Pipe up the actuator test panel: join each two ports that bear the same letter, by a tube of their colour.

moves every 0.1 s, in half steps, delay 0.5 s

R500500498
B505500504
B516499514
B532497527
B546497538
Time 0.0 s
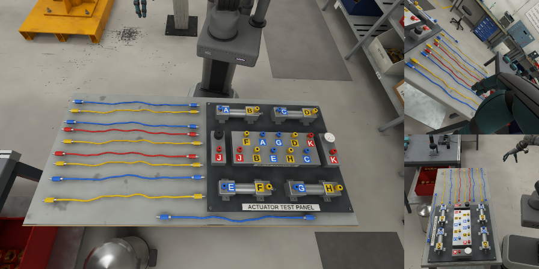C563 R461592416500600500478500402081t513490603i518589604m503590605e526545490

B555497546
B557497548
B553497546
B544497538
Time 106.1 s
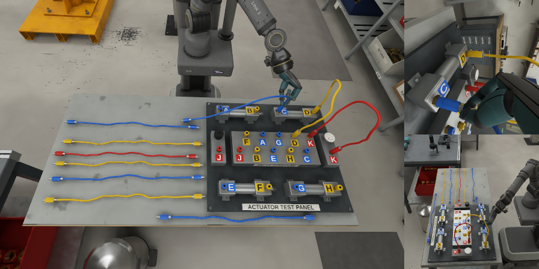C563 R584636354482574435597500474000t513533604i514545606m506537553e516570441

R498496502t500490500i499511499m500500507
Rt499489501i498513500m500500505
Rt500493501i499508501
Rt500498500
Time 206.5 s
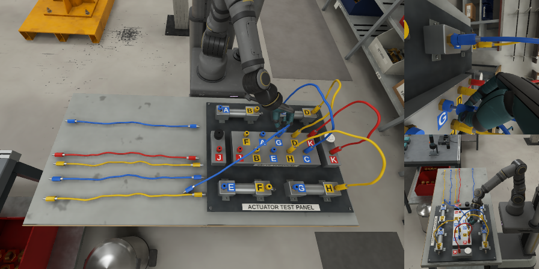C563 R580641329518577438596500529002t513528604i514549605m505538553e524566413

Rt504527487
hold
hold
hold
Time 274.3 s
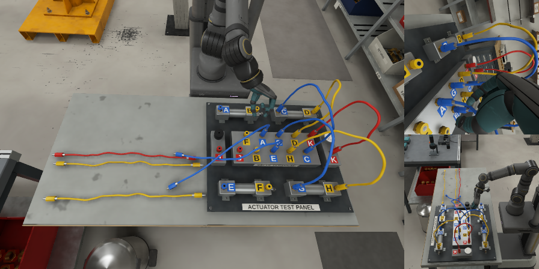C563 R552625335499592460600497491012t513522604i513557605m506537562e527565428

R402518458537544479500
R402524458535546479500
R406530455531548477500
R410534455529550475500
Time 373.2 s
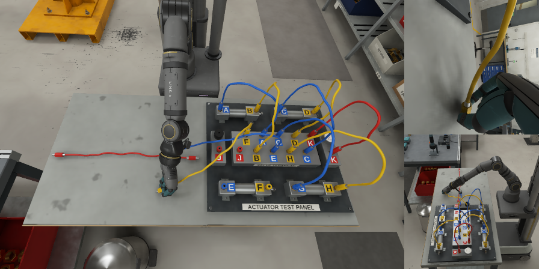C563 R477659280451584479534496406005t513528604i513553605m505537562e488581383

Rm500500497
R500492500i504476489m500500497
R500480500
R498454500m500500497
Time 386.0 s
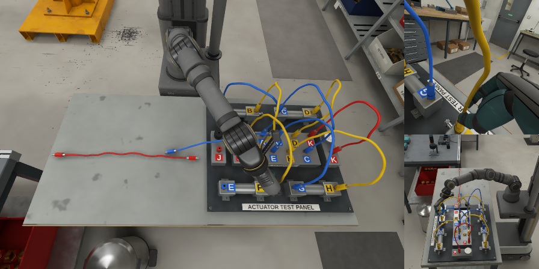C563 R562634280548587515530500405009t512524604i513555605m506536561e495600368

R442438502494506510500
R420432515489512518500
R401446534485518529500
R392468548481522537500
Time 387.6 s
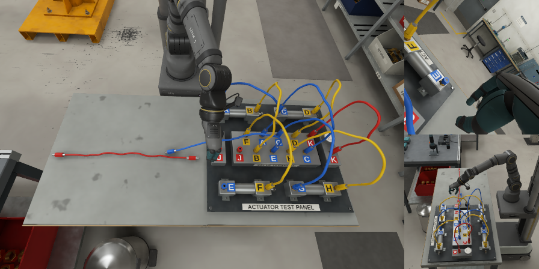C563 R511630303484598488506489401012t512522604i513557605m506536563e489568407

R447558522503502528500
R458550512503500518500
R474532503500500510500
hold
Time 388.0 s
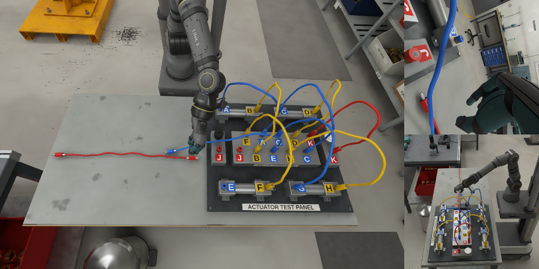C563 R497641312453588492511497401012t512522604i513557605m506536563e489567409

hold
R498500500
hold
R498500500
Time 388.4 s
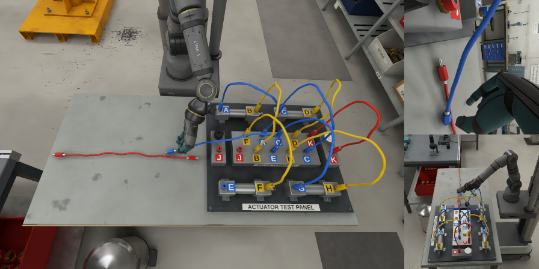C563 R488650315442581494510500401012t512522604i513557605m506536563e489568406

R494506500494504498500
R492512500486508499500
R484524503474514497500
R480530503466516497500
R478534501466514497500
R480534499472510497500
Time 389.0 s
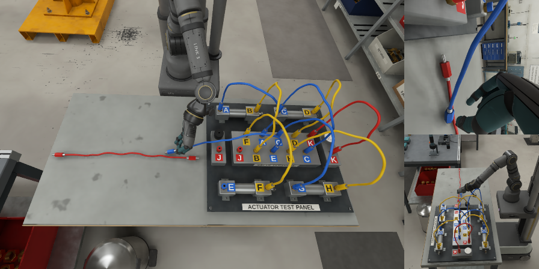C563 R488651315441581494510499400012t512522604i513557605m506536563e490568406

R482528497482506497500
R486520499492504498500t500503500i500497500
R492510498t500505500i500495500
Rt500505500i500495500
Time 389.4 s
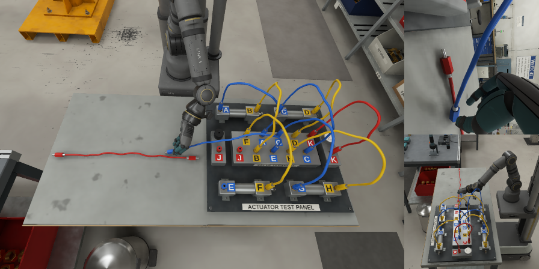C563 R485656315441580485501482402012t512522604i513557605m506536563e491569403

R498502498t501504500i501494500
Rt501504500i501494500
Rt501500500i500498500
Rt502510497i502489496m500500499
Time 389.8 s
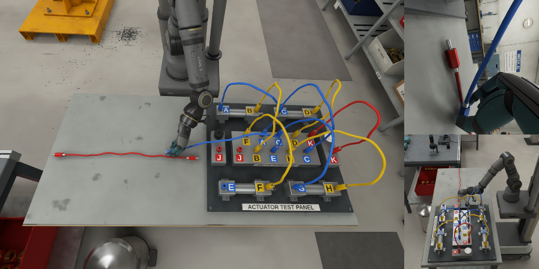C563 R482660315442579480498474403009t512524604i513555605m506536563e491570400

Rt503520492i504480491m500500497
R498500500t503523490i504478489
R498492500t502516494i503486494m500500497
R498480500t502511496i502489496m500500497
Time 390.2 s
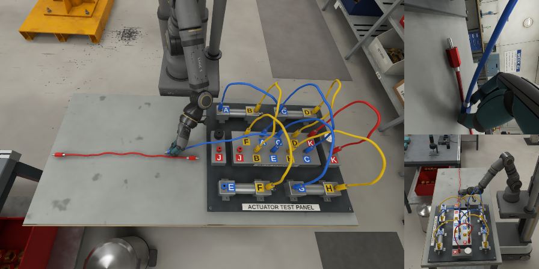C563 R482660314442579480498474403004t512527605i513551606m506536563e491570400

R500454500
R500432500m500500497
R500426500
R498436500
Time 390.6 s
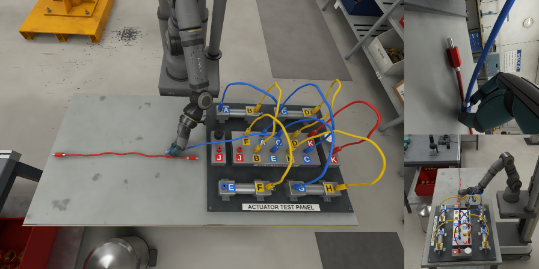C563 R482660314442579480498474403002t512529604i514550605m506537560e491570400

R498460498m500500498
hold
hold
Rm500501498
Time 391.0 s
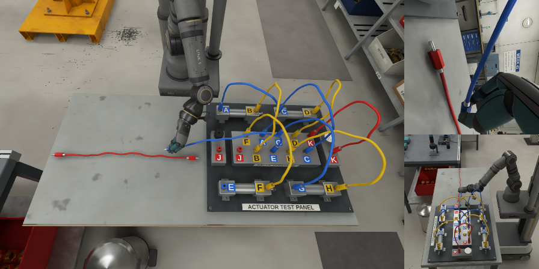C563 R482650315442579480498474403002t513528604i513550605m506537556e490568407

hold
hold
hold
hold
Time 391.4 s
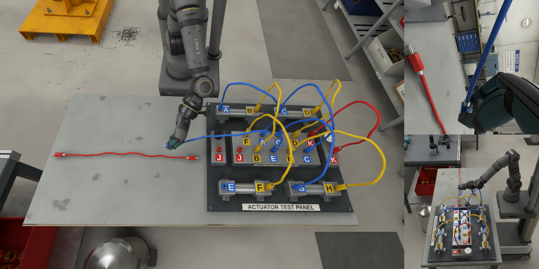C563 R482645314442579480498474403003t513528604i513550605m506537553e489567410

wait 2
R506480494502498492500
R514458487505494482500
R531440475509490468500
R551434464512486456500
R568434447514482447500
R582438437514480443500t502513496i502487495
R589450427514478443500t502515495i503485494
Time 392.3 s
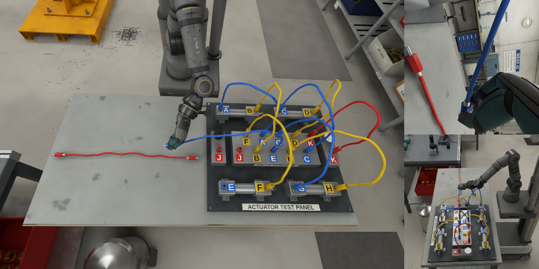C563 R483642314445581481498476403003t513528604i513550605m506538553e488566412

R591462423514478443500t502518493i503482492
R591474419516476443500t503521492i503480491
R587486419516476441500t504523490i504477489e474542401
R581500425516476439500t504525488i505475487
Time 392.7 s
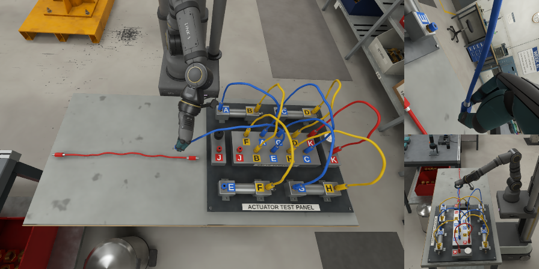C563 R495632306472595484501484401003t513528604i513550605m506538553e487566412

R570512431516478439500
R556524444516482443500
R540536457514484449500
R523548473511490462500
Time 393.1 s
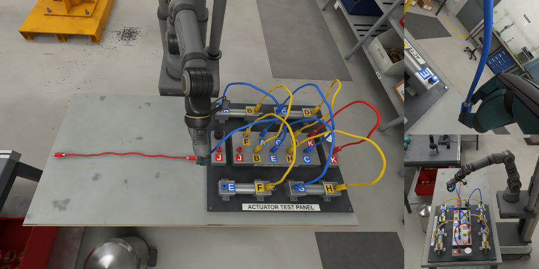C563 R512626292507599492510492401002t512529604i513549605m506538553e486571397

R509554486507494476500
R504540496t504521491i504478489
R502520500502498496500t503514495i502485494
Rt503510497i502489496
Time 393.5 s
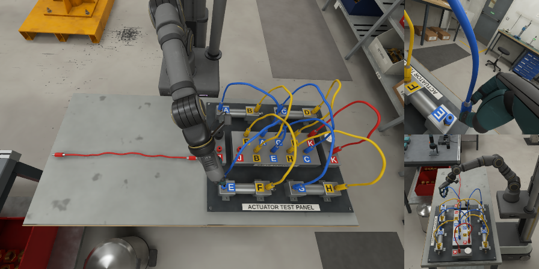C563 R524629282540592504520496402002t512529603i514550605m506538553e480582381

Ri502489496
hold
hold
R498506500506500494500
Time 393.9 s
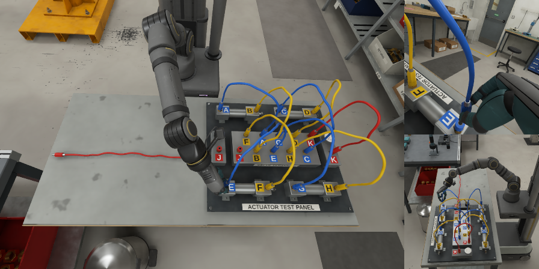C563 R526636280549587509522497403002t512529604i513550605m506538553e477587377

R498512500512500488500
R498514500
R498510500506500494500
R500508502
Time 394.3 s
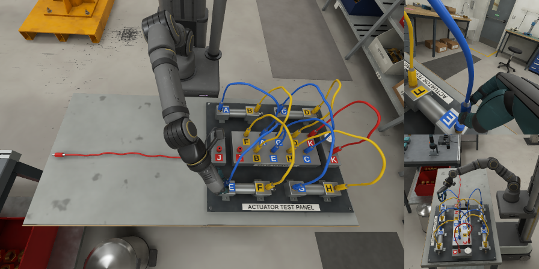C563 R526636280549587509523497403003t513528604i514550605m506538553e477587377

R500506502
R500508500
R498508500
R498508500
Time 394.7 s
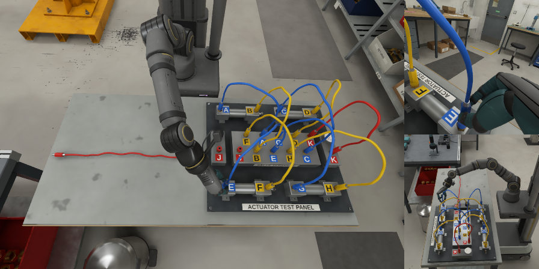C563 R526638280554583513523501403003t513528604i513550605m506538553e476589375

Rt502513496i502488496
Rt502516494i503485494
Rt502519493i503483493
Rt502521492i502480491
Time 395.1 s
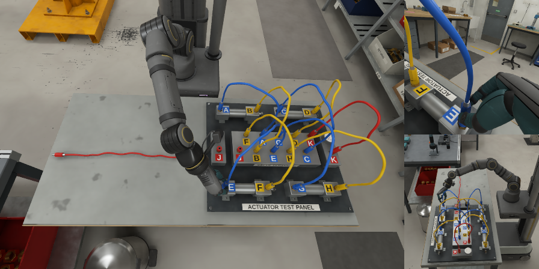C563 R526639281554583513523501403003t513528604i514549605m506538553e475589375

Rt502523490i501477488
Rt504525489i501475487
hold
hold
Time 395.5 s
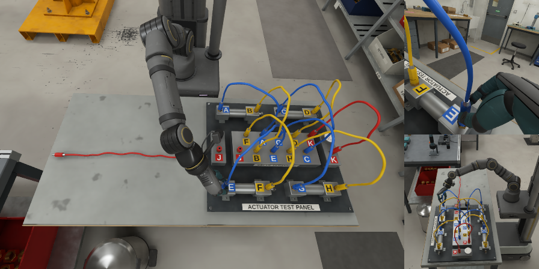C563 R526640281554583513523501403002t513529604i517549605m506538553e475590375

R500508500t505525488i505476488
R500512500
R498516500
R498520500
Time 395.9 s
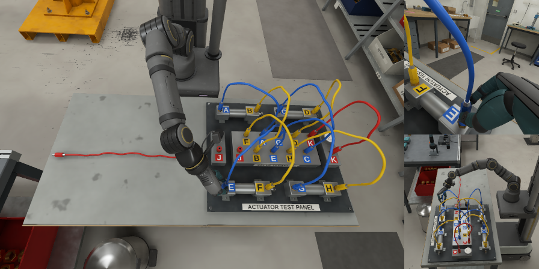C563 R526640281554583513523501403002t512529604i514549605m506538553e475590375

hold
hold
hold
R500512502t501524489
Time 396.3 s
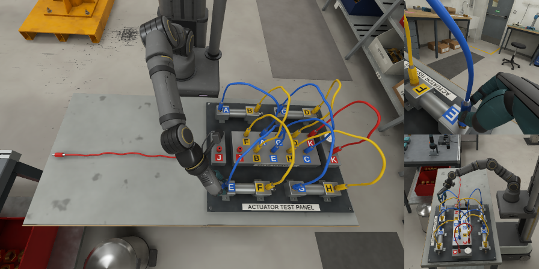C563 R526640280555583513522500403002t514529604i513549605m506538553e475590375

R500514502
R500516502
R500514502t500513496i502487495
R500506502t500500499i500499500
R498498500502500502500t500499500i500501500
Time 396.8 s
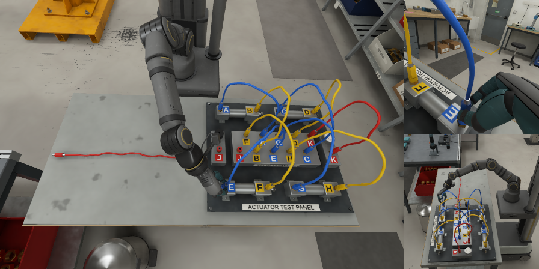C563 R526641280555583512522500403001t515529604i513549605m506538553e475590374

R496490500500500506500t500498500i500501500
R492478498498500508500t500498500i500501500
R488470498496500510500t500498500i500502500
R490472498496500510500t500498500
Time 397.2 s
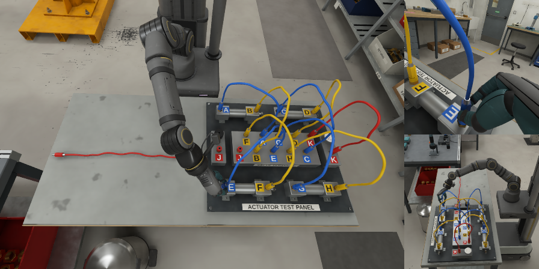C563 R526641280555583512522500403002t515529604i513550605m506538553e475590375

R496478500
R502486502t499498500i500502500m500499504
R502492502t498499501m500498506
Rt498499501
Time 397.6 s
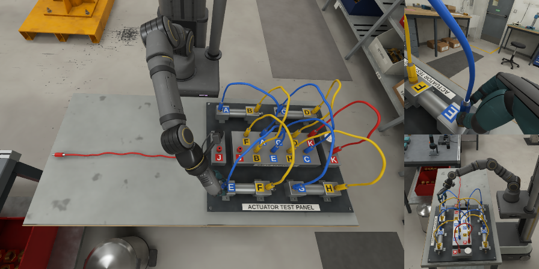C563 R525639280552585512522501403006t515526604i513552605m506538553e476589375

hold
Rm499500502
hold
R502498500m500500502
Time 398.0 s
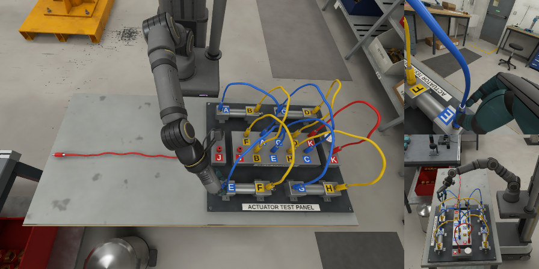C563 R525636280549587511522500403009t515524604i513554605m506537555e477587376

R506496500m500500502
R508496500t499506500i500495500m500501503
R504496500
Rt500506500i500495500m500501501
Rt500506500i500495500
Rt500506500i500495500
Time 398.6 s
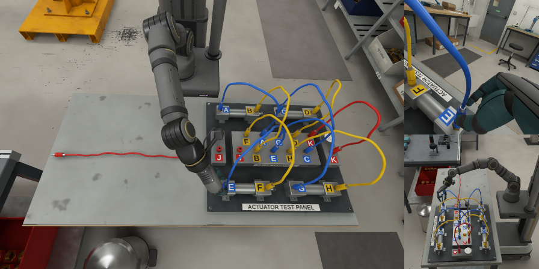C563 R525635280549587511522500403009t513523605i513555605m505536560e478587376

Rt500501500i501494500
Rt500507498i501493498
Rt502518494i503484494m500500498
Rt503527489i505476489m500500497
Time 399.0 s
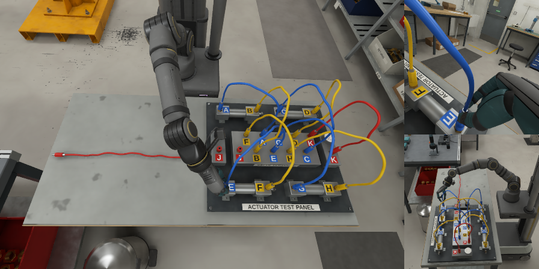C563 R526635280549587511522500403002t513529605i513550606m505537562e478587376

Rt503528487i505474487
R500502500m500500497
R500506500t502524489i504477489
R500510500t501517493i503484493m500500497
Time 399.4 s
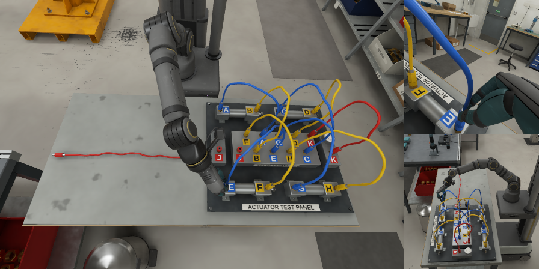C563 R526635280549587511522500403000t513531605i513547606m505537562e478587376

R500514500t501519492i503482492
R500518500t501521491i503479491m500500497
R500520500t502524490i504477489
R500520500t502526488i504475487m500500498
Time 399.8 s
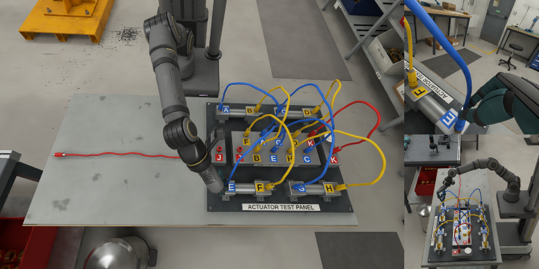C563 R526635280549587511522500403000t513532605i513547606m505537558e478587376

Rt502527488i504474487m500501498
Ri505474487
hold
hold
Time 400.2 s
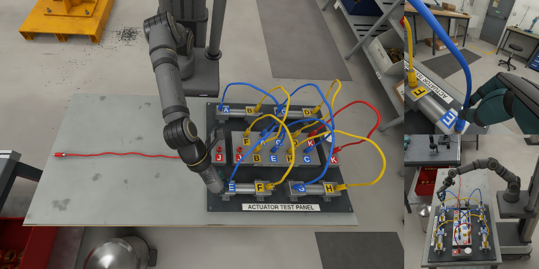C563 R526635280549587510522499403000t514532605i515547606m505537555e478588376

R500522502
R500526502
R500530500
R502532498
R502534500
R502528502
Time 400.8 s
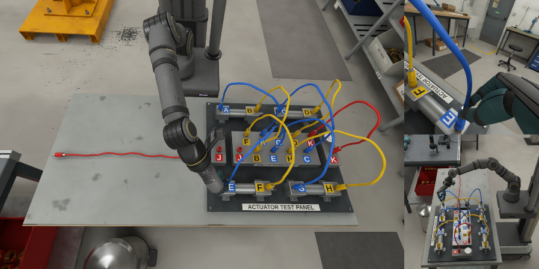C563 R526636280549586510522499402000t513533605i514547606m505538553e478588376

hold
hold
R504516502
R504504500
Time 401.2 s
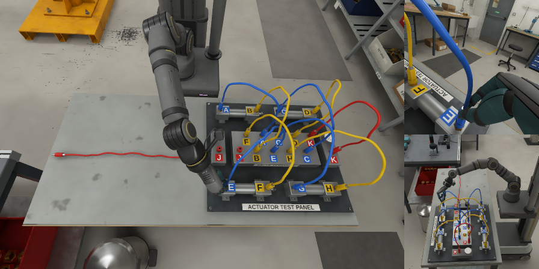C563 R526637281549586510522499402000t513533605i514547606m505538553e477588376

R504494500
R502488500
R502488500
hold
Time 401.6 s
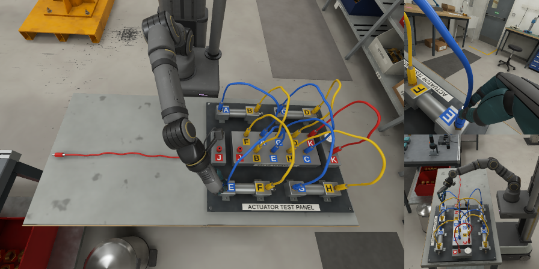C563 R525637281549586510522499402000t513533605i514547606m505538553e477588376

Rt502520491i504479491
Rt502522490i504477490
Rt503525489i505475488
Rt503525488
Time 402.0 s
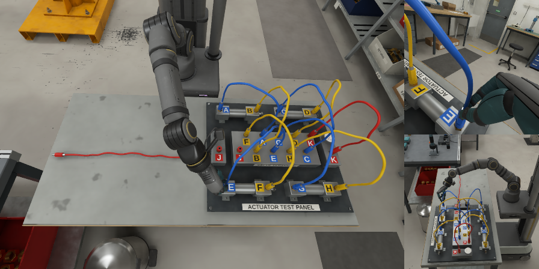C563 R526636281548587512522500403000t513533605i513548606m505538553e478587376

Rt502517492i503482492m500500502
Rt501502497i501497497m500497504
Rt501491499i499508499m500498507
Rt501489500i497510499m500500507
Rt501489501i498510500m500501504
Rt500495500i499505500m500500502
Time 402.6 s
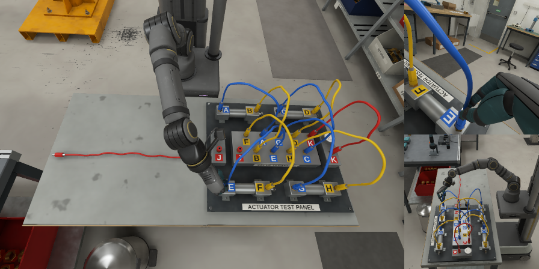C563 R526636280548587511522500403000t512533605i513547606m505538553e478587376

Rt500499500i500501500m500500501
R496496500
R482474499
R464450501500504500500
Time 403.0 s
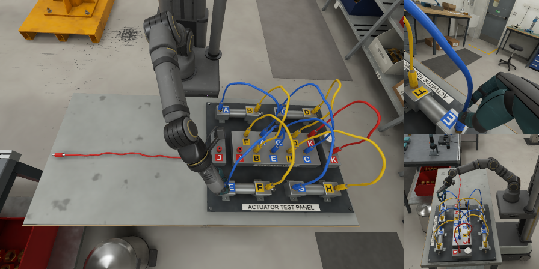C563 R526635281549587511522500403008t513524604i513554605m505536561e478587376

R441432522502514506500
R422432549502526510500
R407452581504534512500
R398484604504536508500
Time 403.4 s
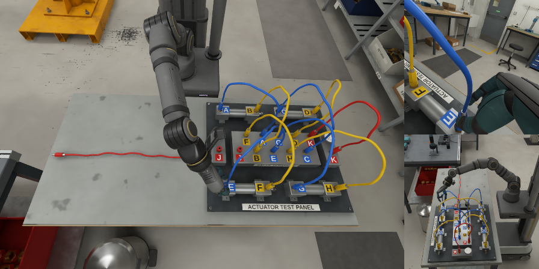C563 R526634281549587511522500403012t513522604i513557605m505536562e478587377

R396524612504530492500
R398558606499520474500
R409590581496508458500
R424608555494500450500
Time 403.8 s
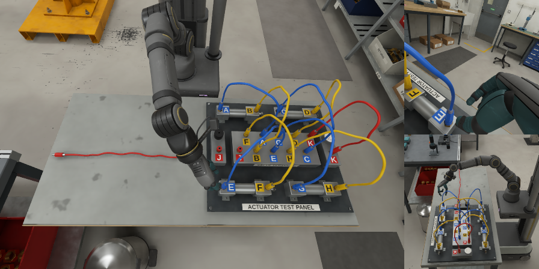C563 R515624285546588507513501401012t513522604i513557605m505536562e476577388

R447614528494496450500
R468608511496496456500
R498590502499498468500
R518568499499498482500
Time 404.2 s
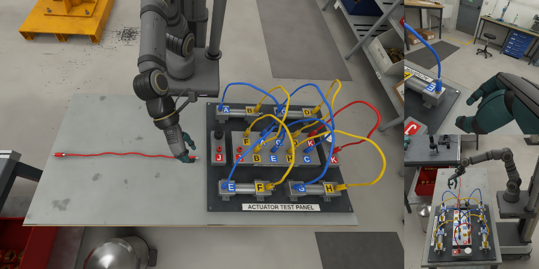C563 R498628304553585500496502400012t513522604i513557605m505536562e475569406

R522540499500500492500
hold
hold
hold
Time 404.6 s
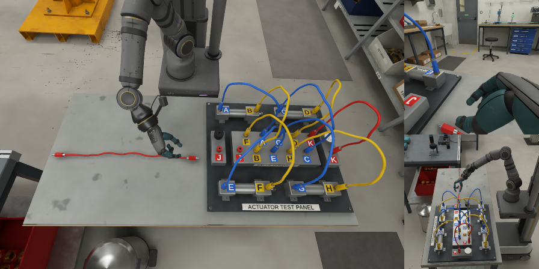C563 R490647309575566499498500400012t513522604i513557605m505536562e460576399

R510510500506500500500
R520520497512500500500
R532532497518498499500
R538538497518500499500
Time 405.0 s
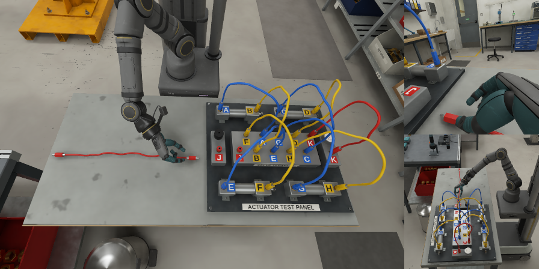C563 R493654309579561499498500400012t513522604i513557605m505536562e457578397

R534532499514500499500
R524522499
hold
R504506502
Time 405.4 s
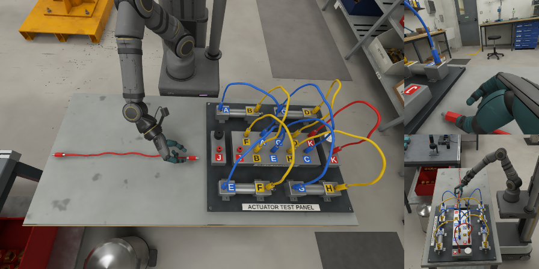C563 R495656309579561501498504400012t513522604i513557605m505536562e458579394

Ri499501501
Rt500503500i499500501
Rt500505500i499498501
Rt500505500i499496500
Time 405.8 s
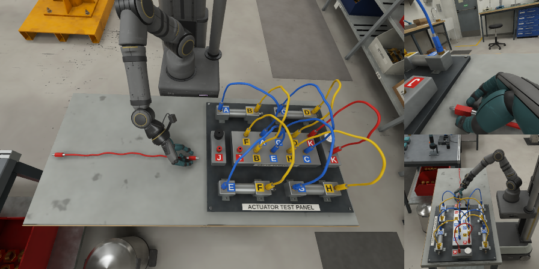C563 R500661308579561506498512401012t513522604i513556605m505536562e458581391

Rt500505500i500495500
Rt500504500i500495500
Rt500504499i500496499
Rt501514495i501486495m500500498
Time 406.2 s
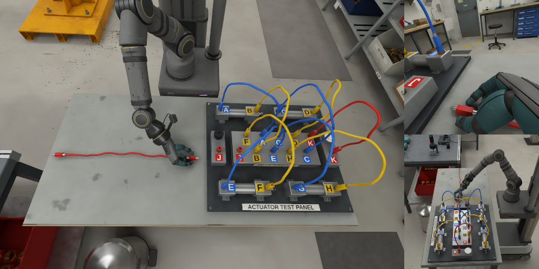C563 R500661308579561506498511401010t513523604i514555605m505536562e458581392

Rt502524490i503477489m500500497
Rt503526487i504475487
R500496500t503527487i504475487m500500497
R500482498t503526488
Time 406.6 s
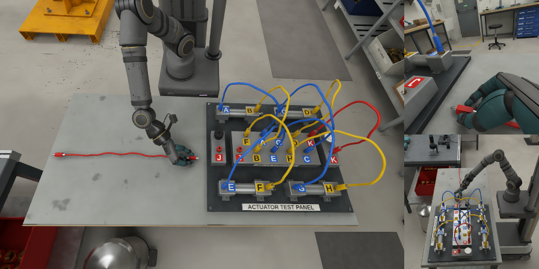C563 R500661308579561506498511401005t513527605i514552606m505536562e458581392

R500456498m500500497
R500430500t504520492i502482492
R500426500t505512496i501490496m500500497
R500436500
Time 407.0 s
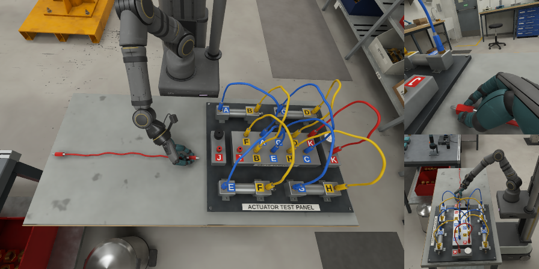C563 R501661309579561506498512401001t513529604i515550605m505536559e458581392

R498460500t507514495i496487495m500500498
Rt507512496i499489496m500501498
hold
R500500500
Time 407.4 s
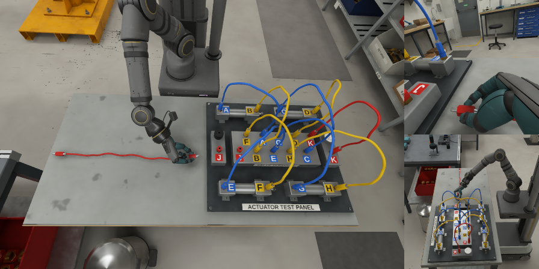C563 R501653309579561506498512401000t509530604i519548605m506536556e463576396

Rt502512496
hold
hold
hold
